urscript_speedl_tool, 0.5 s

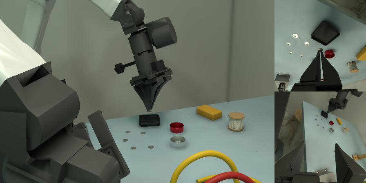R -99 251 488, 25 47 85, 88 -48 1, 75. L 16 354 845, 25 93 -27, 73 1 69, 2. Camera 414, -1 34 94, 100 4 0

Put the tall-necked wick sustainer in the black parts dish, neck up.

speedl(in_tool([0.000, 0.000, 0.000, 0.00, 0.00, 0.00]), a=5) # right
rq_move(0) # right
speedl(in_tool([0.058, 0.026, 0.014, -0.05, -0.03, -0.09]), a=5) # left
rq_move(249) # left
